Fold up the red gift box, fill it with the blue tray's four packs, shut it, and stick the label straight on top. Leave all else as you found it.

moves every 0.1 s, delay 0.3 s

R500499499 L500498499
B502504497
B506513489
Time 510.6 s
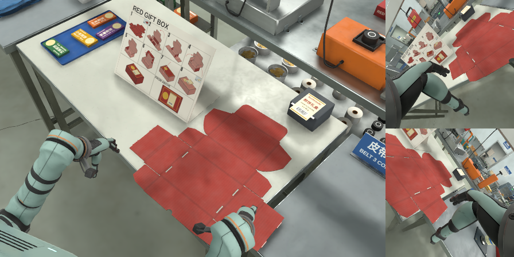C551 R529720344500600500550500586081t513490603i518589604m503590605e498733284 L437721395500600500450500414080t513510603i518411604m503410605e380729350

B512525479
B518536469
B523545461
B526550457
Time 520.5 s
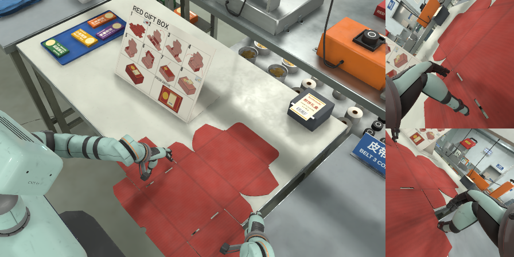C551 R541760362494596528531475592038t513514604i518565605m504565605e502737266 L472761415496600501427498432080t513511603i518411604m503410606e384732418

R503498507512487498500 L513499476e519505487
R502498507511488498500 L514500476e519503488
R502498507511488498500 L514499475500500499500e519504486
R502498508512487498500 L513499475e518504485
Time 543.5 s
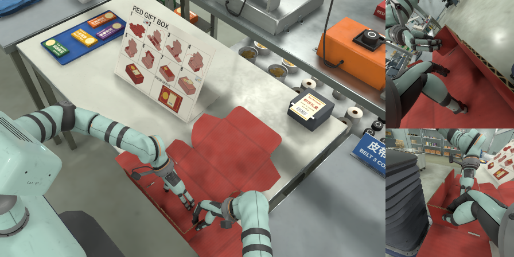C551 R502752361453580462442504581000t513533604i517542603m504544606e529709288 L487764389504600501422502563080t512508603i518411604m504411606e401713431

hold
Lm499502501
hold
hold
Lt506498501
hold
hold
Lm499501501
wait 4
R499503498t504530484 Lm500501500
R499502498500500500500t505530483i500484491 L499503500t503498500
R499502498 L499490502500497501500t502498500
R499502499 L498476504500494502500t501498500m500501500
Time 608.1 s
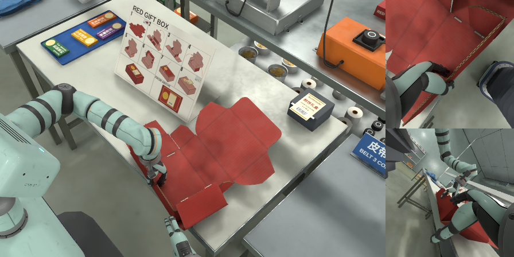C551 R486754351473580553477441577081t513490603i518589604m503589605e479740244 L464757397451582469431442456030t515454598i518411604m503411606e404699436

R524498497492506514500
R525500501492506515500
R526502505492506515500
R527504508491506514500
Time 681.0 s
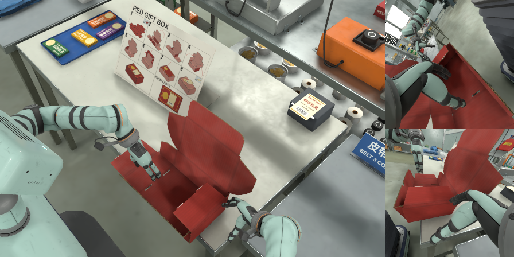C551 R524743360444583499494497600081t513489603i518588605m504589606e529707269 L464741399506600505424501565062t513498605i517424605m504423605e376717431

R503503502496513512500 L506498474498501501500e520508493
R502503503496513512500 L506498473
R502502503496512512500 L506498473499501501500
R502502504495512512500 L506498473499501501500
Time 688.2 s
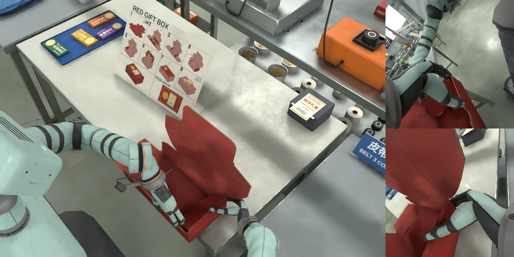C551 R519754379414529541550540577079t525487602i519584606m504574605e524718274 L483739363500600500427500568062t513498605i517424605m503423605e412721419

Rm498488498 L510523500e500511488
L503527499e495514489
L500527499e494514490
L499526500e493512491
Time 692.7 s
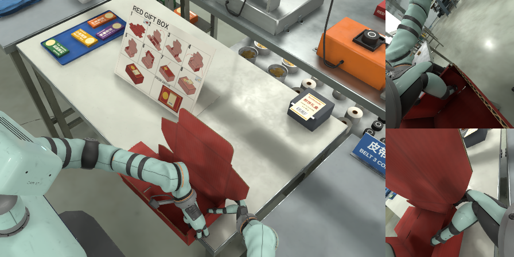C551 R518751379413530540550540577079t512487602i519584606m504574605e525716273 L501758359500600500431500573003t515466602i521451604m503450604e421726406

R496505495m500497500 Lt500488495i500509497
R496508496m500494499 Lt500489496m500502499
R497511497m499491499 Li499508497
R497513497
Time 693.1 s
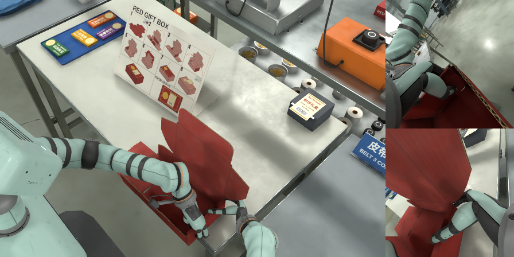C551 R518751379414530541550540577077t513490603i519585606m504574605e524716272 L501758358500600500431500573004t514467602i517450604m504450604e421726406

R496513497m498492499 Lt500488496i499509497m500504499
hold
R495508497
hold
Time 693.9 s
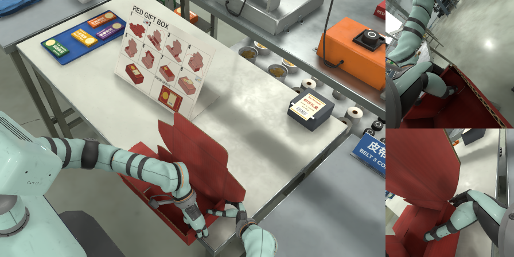C551 R518754378413529541549540577080t525486602i519586605m504571605e523718273 L501758358500600500431500573005t514467603i517450604m504450604e421726406

hold
R496499498t491504502i500501500m500500501
R497493499t501500500i500501500m500499500
R500488499t501498500m500500499
R505485498t502497498i500501499m500500499
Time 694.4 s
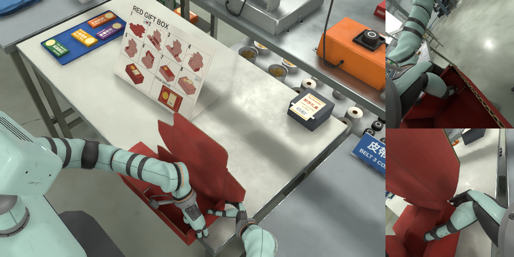C551 R518754378413529540549541577080t525486602i519586605m504571605e523718273 L501758358500600500431500573005t514467603i517450604m504450604e421726406

R511485494t501497499m500502500
R516488489t499497499m500504500
R521490483t494501501i500504499m500512501
R521491481t491503501m500515500
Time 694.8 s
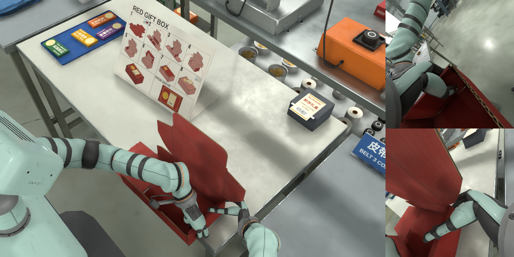C551 R520750377414530540550539577081t526485601i519585606m504573605e525716271 L501758358500600500431500573005t514467603i517450604m504450604e421726406

R513494487t491505502i499504499
Rt493504501
Rm500502500 Lt499489496
hold
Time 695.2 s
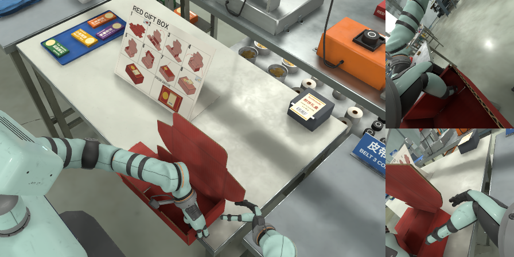C551 R528746371414530541550539577081t520485602i519587605m503584606e526713267 L501758358500600500431500573005t514467603i517450604m504450604e421726406

hold
Rt499500500
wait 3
R498499495502495495500t500511502i500493501m500494500
R497499490503490490500m500489500
R497499488504488488500i500494500m500489500
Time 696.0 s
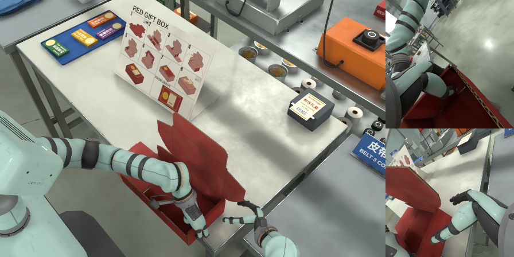C551 R529746370414530540550539577081t513489603i518589604m503590605e526712267 L501758358500600500431500573005t514467603i517450604m504450604e421726406

R497498488504487488500t500505500i500495500m500495500
R497498489504487488500t500501500i500499500m500499500
R498498489504487488500t500510501i500494501m500497500
R498498489504487488500t500501500i500498500m500499500e503495500
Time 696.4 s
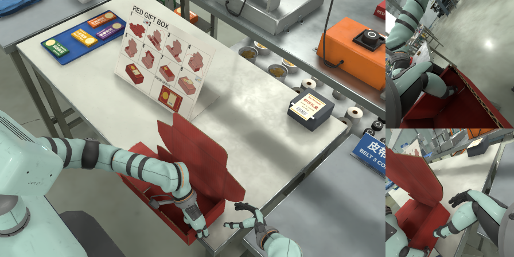C551 R528746365414541530543528586068t513499605i518581605m503579605e526712266 L501758358500600500431500573005t514467603i517450604m504450604e421726406

R497497491504488488500t500508500i500495500m500497500
R497497492504488488500t500515499i500490500m500494500
R497496492504488488500t500497500i500501500m500501500
R497496492504487489500m500502500
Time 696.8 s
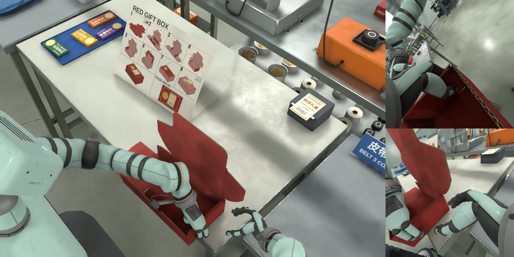C551 R528747360418555516529516594060t513504605i518576606m504577605e526711265 L501758358500600500431500573005t514467603i517450604m504450604e421726406

R497496493504487489500
R497496494504488488500t500495499
R497496495504488488500
R497496496504487488500
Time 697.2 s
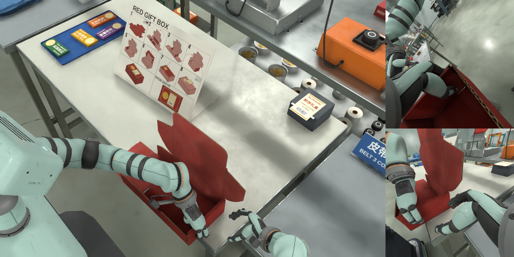C551 R527746356427568505512506599059t513505605i518575606m504576605e527709264 L501758358500600500431500573005t514467603i517450604m504450604e421726406

R496495497504487488500
R496495498504488489500
R495495499504488489500
R494495501504488488500
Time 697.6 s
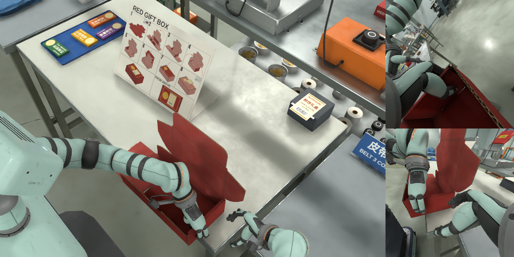C551 R527745354441580497494499600062t513502604i518576606m504577605e528708265 L501758358500600500431500573005t514467603i517450604m504450604e421726406

R494495502504487488500
R494495502503487488500
R494496503503488488500
R493495505504488489500
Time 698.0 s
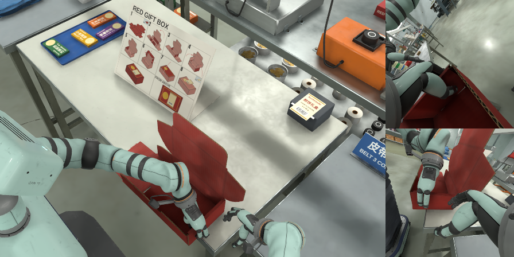C551 R526744353457590493475495597062t513501604i518576606m504577605e529707266 L501758358500600500431500573005t514467603i517450604m504450604e421726406

R492494506504487489500
R492495507504487488500
R491495509504488488500
R490495510503488489500 Li500508498m500504498
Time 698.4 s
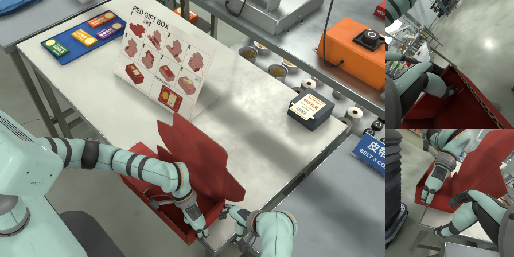C551 R524743355475596492456496590062t513501604i518576606m504577605e529706268 L501758358500600500431500573005t514467603i517450604m504450604e421726406

R489495511503487489500
R489495511503487488500
R489495511503488489500
R493496507502493493500
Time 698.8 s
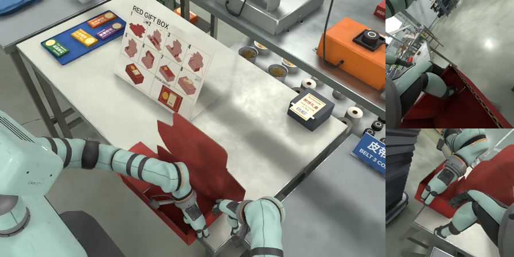C551 R521742359494600494439501579062t513501604i518576606m504577605e530706273 L501758358500600500431500573005t514467603i518450605m503450604e421726406

R497497503501498498500
hold
hold
R499504500
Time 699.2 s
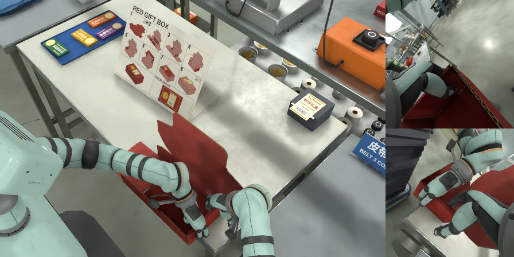C551 R518740363508600497429507570062t513501604i518576606m504577605e531706278 L501758358500600500431500573005t514467603i518450605m503450604e421726406

R499508500
R499509500
R499509500
R499509500
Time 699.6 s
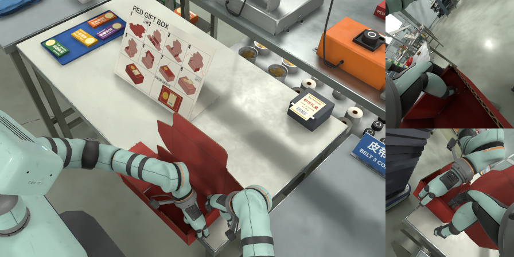C551 R518742363507600498429507570062t513501604i518576606m504577605e531706278 L501758358500600500431500573005t514467603i518450605m503450604e421726406

R499512500499499499500i500501500m500501501
R500512499
Rm500503503
hold
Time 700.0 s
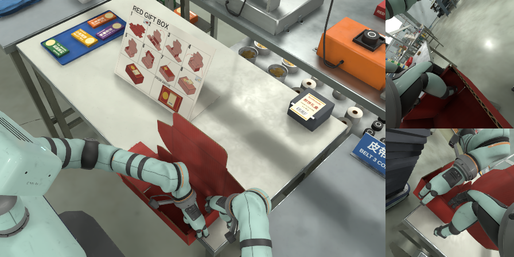C551 R518744363506600499429505570062t513501604i517576606m503576603e530708278 L501758358500600500431500573005t513467603i518450605m503450604e421726406

Rm500504504
hold
Ri501501499m500504504
Rm500505504
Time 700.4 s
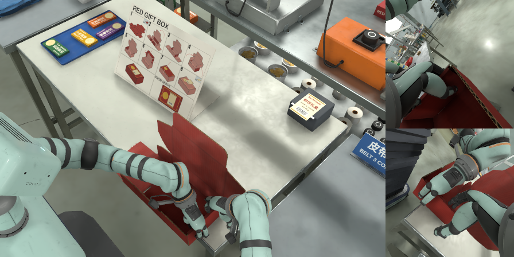C551 R518745364506600500429504570062t513502604i517577605m503575603e529709278 L501758358500600500431500573005t513468603i518450605m503450604e421726406

Rm500505504
Lt500491497i499506498m500503499
Rm500506504 Lt500497499i500502499m500501499
Ri500500501 L500498500t500501500i500499500m500499500
Rm500507504 Lt500501500m500499500
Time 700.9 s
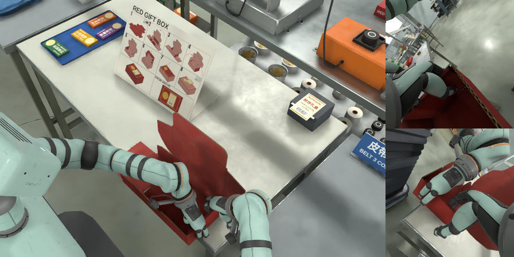C551 R518745364506600501428503570062t513502604i518578605m503576604e529709278 L501758358500600500431500573005t513468603i517450605m503450604e421726406

Lt500501500i500498500m500498500
Rm500508504 Lt500502500i500497500m500497500
Lt500507500i500494500m500494500
Rm500509503 Lt500514500i500489500m500488501
Lt500516500i500487500m500486501
Rm500510503 Lm500490501
Lt500507500
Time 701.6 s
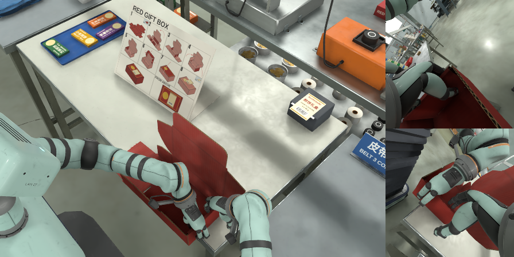C551 R518744363506600501429503570062t513502604i518578606m503575605e529709278 L501758358500600500431500573013t513472604i518446605m503446604e421726406

hold
Rm500510502
Rm500511502
hold
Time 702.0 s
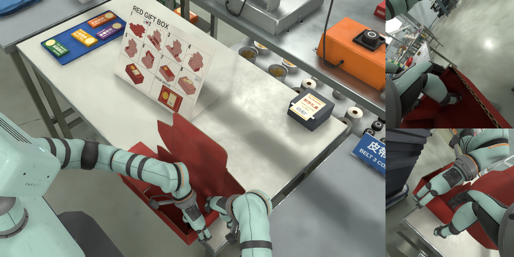C551 R518744363505600501429503570062t513502604i518578606m503576606e529709278 L501758358500600500431500573041t513487604i518433605m503433605e421726406

hold
R500511500m500511502
R500504500m500511501
R500497500m500512501
R499490500
R498483499m500496499
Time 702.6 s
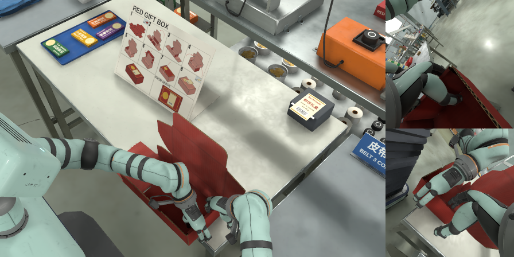C551 R518744363505600501429503570063t513502604i518578606m504576606e529709278 L501758358500600500431500573043t513489604i518433605m503432605e421726406

R497487498m500491499
Rm500491499
R499498500 L499499499
hold
